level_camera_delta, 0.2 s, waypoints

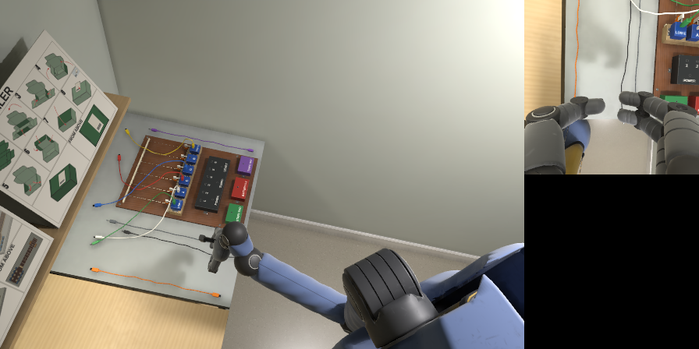R 0 1399 574, -21 96 15, 18 -12 98, 19, tips 0 -21 159, 15 20 160, -15 20 160. Base. Camera 1557, 10 83 55, 99 -12 0

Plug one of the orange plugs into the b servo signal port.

R506523458495493495499t500500500i500500500m500500500 B500500500
